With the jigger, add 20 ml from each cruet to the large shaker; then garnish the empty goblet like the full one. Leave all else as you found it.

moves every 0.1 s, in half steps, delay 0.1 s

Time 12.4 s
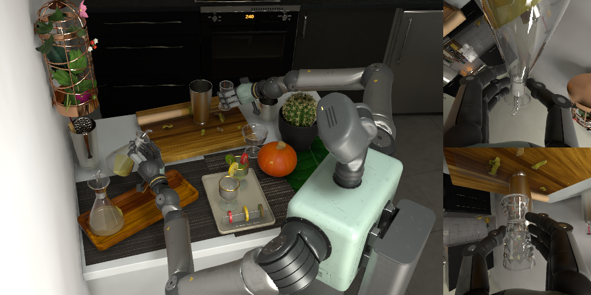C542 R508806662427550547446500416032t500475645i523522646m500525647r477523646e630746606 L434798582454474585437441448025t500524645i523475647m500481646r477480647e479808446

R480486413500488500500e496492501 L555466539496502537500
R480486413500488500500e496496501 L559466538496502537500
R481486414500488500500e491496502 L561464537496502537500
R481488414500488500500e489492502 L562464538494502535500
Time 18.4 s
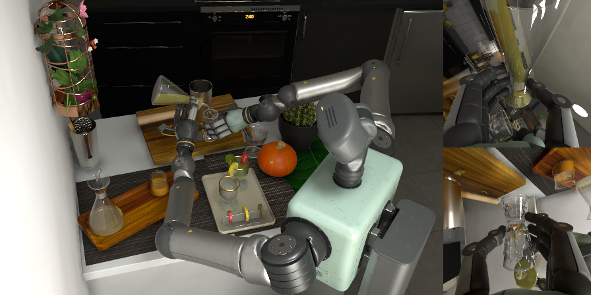C542 R494799610418550527469500405032t500474645i523522646m500524646r477522646e626743606 L475773607505460591542418462025t500524645i523475646m500481646r477480647e472784468

hold
hold
hold
hold
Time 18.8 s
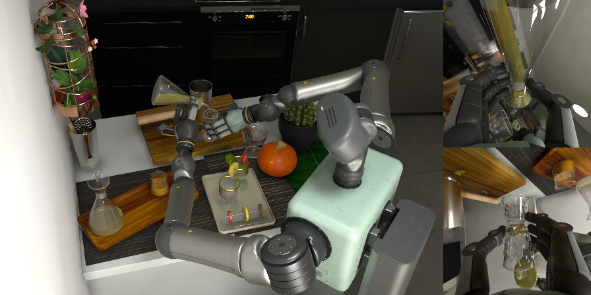C542 R494799610418550527469500405032t500474645i523522646m500524646r477522646e626743606 L475773607505460591542418462025t500524645i523475646m500481646r477480647e472784468

hold
hold
hold
hold
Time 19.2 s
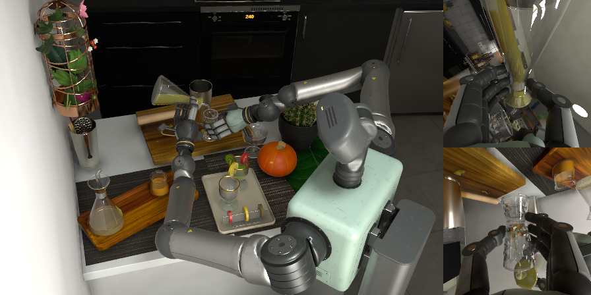C542 R494799610418550527469500405032t500474645i523522646m500524646r477522646e626743606 L475773607505460592542418462025t500524645i523475646m500481646r477480647e472784468

hold
hold
hold
hold
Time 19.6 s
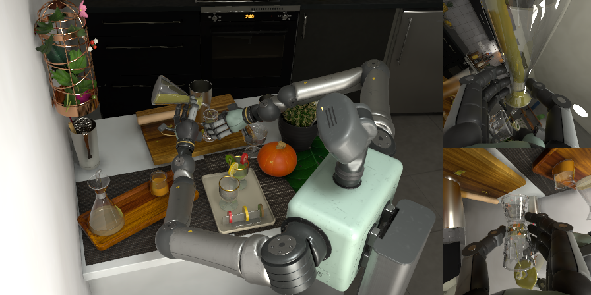C542 R494799610418550527469500405032t500474645i523522646m500524646r477522646e626743606 L475773607505460592542418462025t500524645i523475646m500481646r477480647e472784468

hold
hold
hold
hold
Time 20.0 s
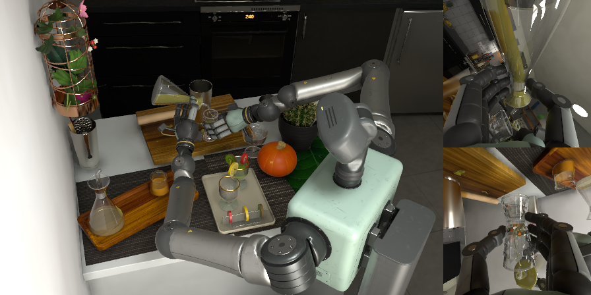C542 R494799610418550527469500405032t500474645i523522646m500524646r477522646e626743606 L475773607505460591542418462025t500524645i523475646m500481646r477480647e472784468

hold
hold
hold
hold
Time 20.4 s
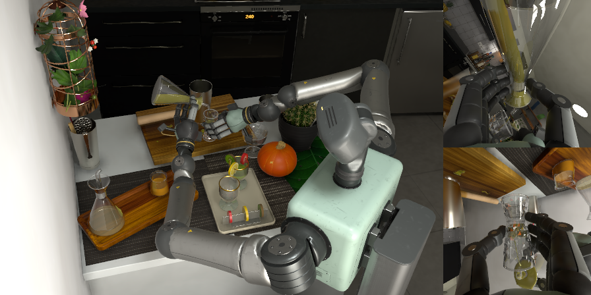C542 R494799610418550527469500405032t500474645i523522646m500524646r477522646e626743606 L475773607505460591542418462025t500524645i523475646m500481646r477480647e472784468

hold
hold
hold
hold
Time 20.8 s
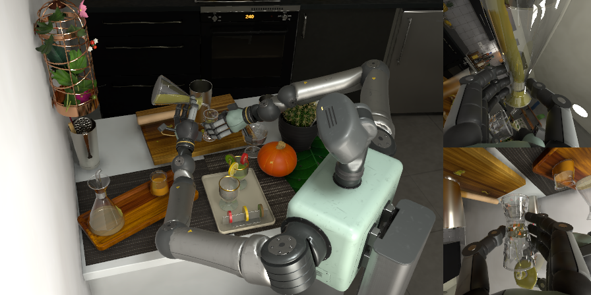C542 R494799610418550527469500405032t500474645i523522646m500524646r477522646e626743606 L475773607505460591542418462025t500524645i523475646m500481646r477480647e472784468

hold
hold
hold
hold
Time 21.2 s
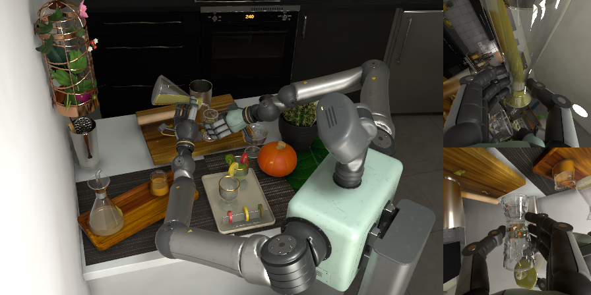C542 R494799610418550527469500405032t500474645i523522646m500524646r477522646e626743606 L475773607505460591542418462025t500524645i523475646m500481646r477480647e472784468

hold
L499498496
L497502494502500487500
L496508496504500475500
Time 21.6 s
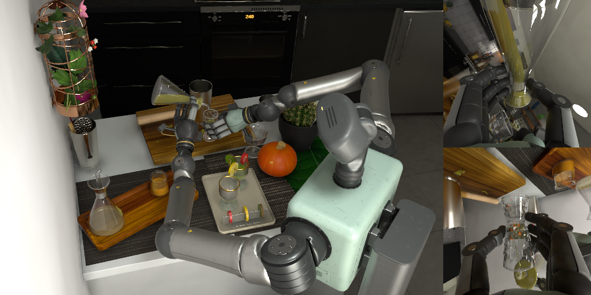C542 R494799610418550527469500405032t500474645i523522646m500524646r477522646e626743606 L475773607505460592542418462025t500524645i523475646m500481646r477480647e472784468

L497510497504500469500
L496508496503500468500
L497508494503500468500
L497506494503500470500
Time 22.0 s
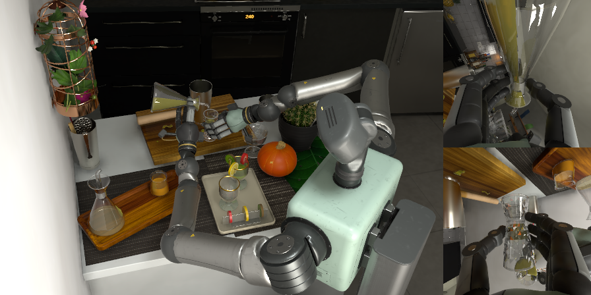C542 R494800610418550527469500405032t500474645i523522646m500524646r477522646e626743606 L474776607497458591523411460025t500524645i523475646m500481646r477480647e476789468

L496506496503500470500
L496506496503500470500
L499500496502498482500
hold
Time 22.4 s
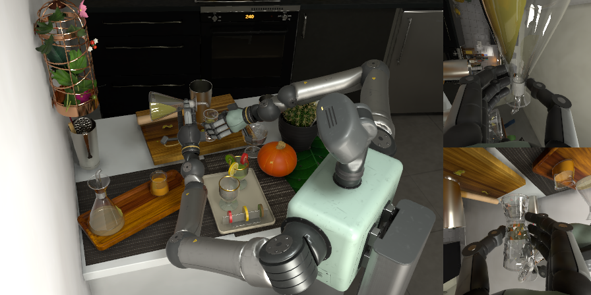C542 R494799610418550527469500405032t500474645i523522646m500524646r477522646e626743606 L472778607487458590502409458025t500524645i523475646m500481646r477480647e479795468

hold
Lt500485495i500511497m500510496
R499496501499502501500 L496500490501500499500
R486490526490510504500e479490503 L473512462502500487500
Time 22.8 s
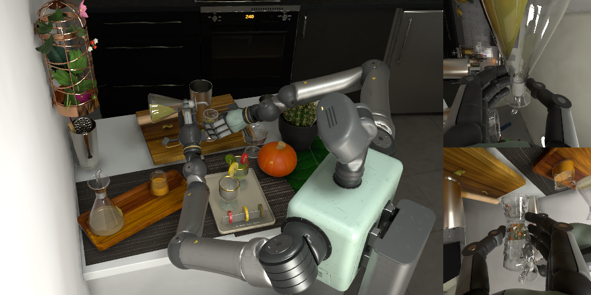C542 R494799610418550527469500405032t500474645i523522646m500524646r477522646e626743606 L472778607485458590500409458025t500524645i523475646m500482646r477480647e480795468

R471486551479518506500e469482504 L449526433504500475500
R462482562474522507500 L435532418504498469500
R462480565474522507500 L434532417506498468500
R466480567474524507500 L437530420506498468500
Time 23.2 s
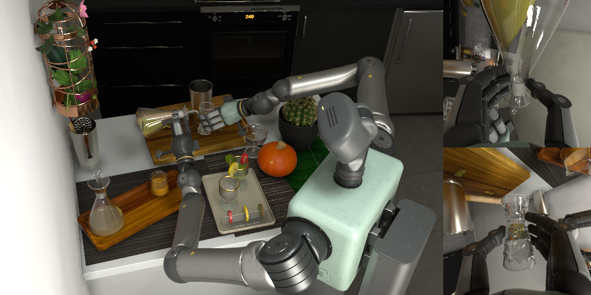C542 R489798620419551530458486410032t500474645i523522646m500524646r477522646e621741607 L463783596478460589485411456025t500524645i523475646m500482646r477480647e477800457

R467480568473524509500 L442530423506498468500
R468482565474522507500 L449526430506498468500e492512444
R466482567474522507500 L452524436506498468500
R465482565474524507500e442488499 L454520441506498468500
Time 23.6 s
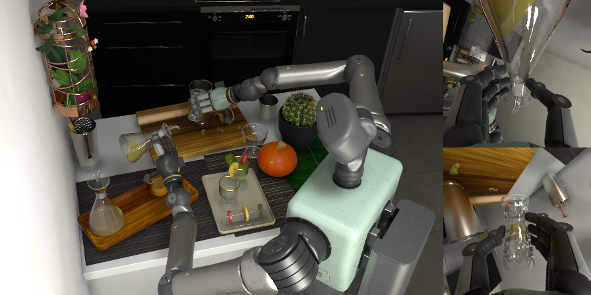C542 R481794636421552533445466423032t500474645i523522646m500524646r477522646e613740608 L450790580467464587464420453025t500524645i523475646m500482646r477480647e475804442

R466484564474524507500 L461518449506498468500
R471482560473522509500 L467514455506498465500
R479488552471518510500 L473510462506498465500
R490490542471516510500 L481506471506498465500
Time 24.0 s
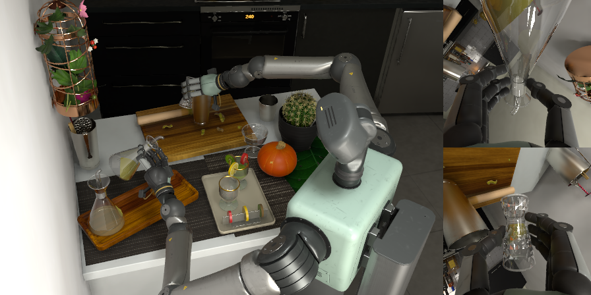C542 R474792650424555535436449443032t500474645i523522646m500524646r477522646e602738608 L440795569457471586445433450025t500524645i523476646m500482646r477480647e474806432

R500494535470514511500 L487504477506498465500
R506496524470510514500 L491504481506498465500
R512500519470506514500 L492502483506498465500
R514500515470506514500 L492500483504498463500
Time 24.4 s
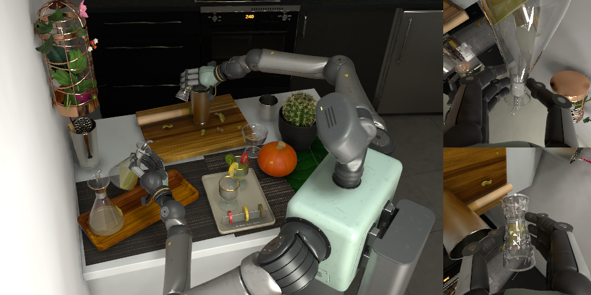C542 R472791659422556530437432463032t500474645i523522646m500524646r477522646e599741608 L436797564449480584430453447025t500524645i523476646m500482646r477480647e475808428

R512500510470506517500 L491500484504498463500
R510498507468504518500 L489500483506498465500
R508498506467502517500 L489502483506498465500
R506496503470502517500 L491504484506498465500e495494491
